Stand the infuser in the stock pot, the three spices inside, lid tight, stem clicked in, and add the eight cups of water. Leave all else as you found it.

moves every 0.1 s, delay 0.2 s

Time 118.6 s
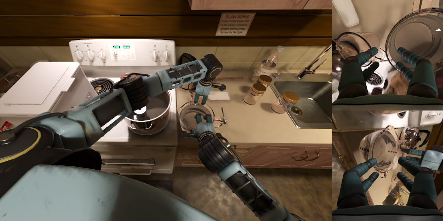C554 R533620320508564576506423564044t518470631i519530631m481530631r481470631e578611228 L542629365505598517470517406039t519528631i519472631m481472631r481528631e468575323 E525554

hold
hold
L499500498
hold
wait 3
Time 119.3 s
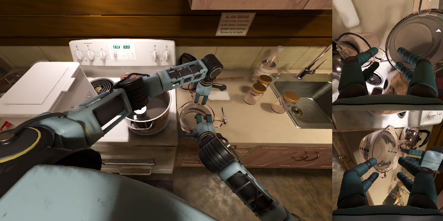C554 R533620320508564576506423564044t518470631i519530631m481530631r481470631e578611228 L542629365505598517470517406039t519528631i519472631m481472631r481528631e468575323 E525554

Le509502496
Le511508492
Le513514488
Le515516486
hold
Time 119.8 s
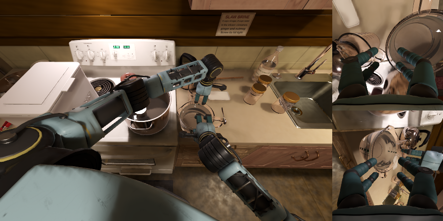C554 R533620320508564576506423564044t518470631i519530631m481530631r481470631e578611228 L542629365505598517470517406039t519528631i519472631m481472631r481528631e470578321 E525554

hold
hold
hold
R499511501500501500500 L499512501t500497500i500503500m500503500r500497500
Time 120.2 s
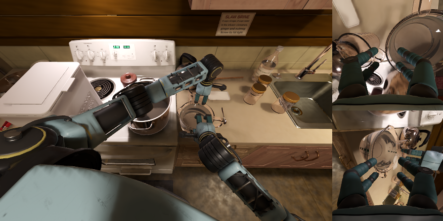C554 R533620320508564576506423564044t518470631i519530631m481530631r481470631e578611228 L542629365505598517470517406039t519528631i519472631m481472631r481528631e471581319 E525554

R500522502 L501523503t500495499i500509498m500508498r500491498
R502534503500502500500 L502530504t500498500i500502500m500502500r500498500
R502539504500502500500 L502530504500499500500t500492498i500512497m500512497r500488497
R501540505 L501527503t500497501i500502501m500502501r500498501
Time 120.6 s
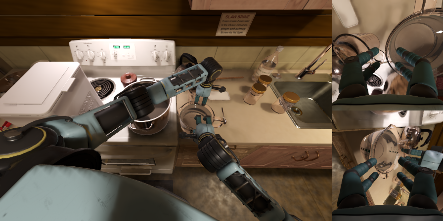C554 R534627321509564576507423564044t518470631i519530631m481530631r481470631e578612227 L543636366505599516470517406031t519525630i519477630m481477630r481523630e473581318 E525554

R500538506 L499523503t500492498i500513496m500512497r500487497
R499534507 L498516501t500482493i500527487m500526488r500473487
R499530507e503499497 Lt500501501i500497501m500497501r500503501
R499524507
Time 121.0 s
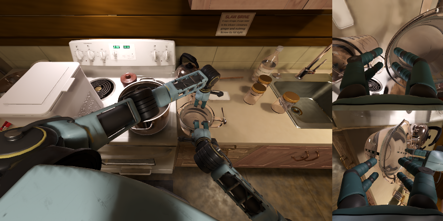C554 R534640323510564576508423563044t518470631i519530631m481530631r481470631e577613224 L543643367505599516471517406003t519512627i519493626m481492626r481509627e476581315 E525554

R500518508 Lt500511504i500484506m500485505r500514505
R500512506 Lt500505502i500491503m500492503r500508503
Lt500501500i500497501m500497501r500503501
hold
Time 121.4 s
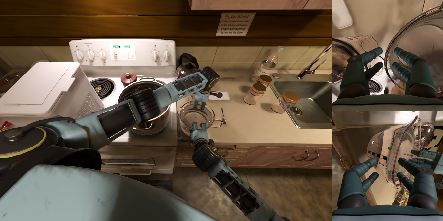C554 R535646325510564576508423564044t518470631i519530631m481530631r481470631e576613225 L544644367505599517471517406027t519522631i519479631m481479631r481522631e477581315 E525554

Rt500506500i500495500m500495500r500505500 Lt500494500i500505500m500505500r500494500
hold
Ri500495500m500495500r500505500 Li500505500m500505500
Rt500506500i500495500m500495500r500506500 Lt500494500i500505500m500505500r500494500
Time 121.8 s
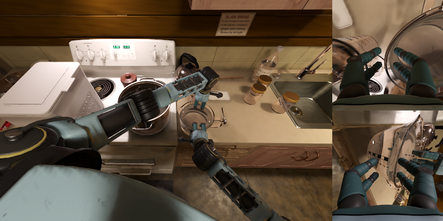C554 R535646325509564576508423564037t518474631i519527631m481527631r481473631e576613225 L543644367505598517471517406020t519518631i519481631m481481631r481518631e477581315 E525554

Rt500506500i500495500m500495500r500506500 Lt500494500i500505500m500505500r500494500
Rt500506500i500495500m500495500r500506500 Lt500494500i500505500m500505500r500494500
Rt500506500i500495500m500495500r500506500 Lt500500499i500505500m500505500r500494500
Rt500506500i500495500m500495500r500506500 Li500505500m500505500r500499500
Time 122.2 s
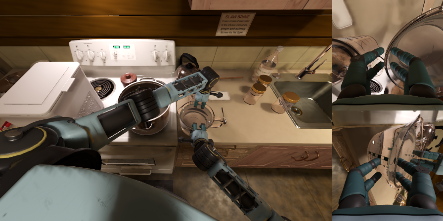C554 R535646325509564576508423564024t518481631i519521631m481521631r481480631e576613225 L544644367505599517471517406009t519513632i519487631m481487631r481512632e477581315 E525554

Rt500506500i500495500m500495500r500506500 Li500505500m500505500r500500499
Rt500506500i500495500m500495500r500506500 Li500505500m500505500
Rt500501500i500495500m500501500r500506500 Li500505500m500505500
Rt500500499i500500499m500501500r500506500 Li500505500m500505500
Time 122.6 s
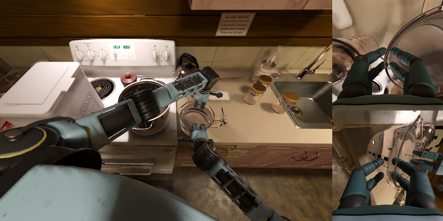C554 R535646325509564576508423564015t518486632i519517631m481518631r481485631e576613225 L543644367505599517471517406006t519515631i519492631m481492631r481513632e477581315 E525554

Rt500515493i500481491m500480491r500518491 Li500506500m500501500
Rt500527485i500464478m500461477r500534477 Lt500493498i500511495m500511495r500488496
Rt500533478i500454464m500453463r500545461 Lt500480491i500528481m500529481r500470483
Rt500529482i500458470m500457469r500541468 Lt500469481i500540462m500541463r500457466
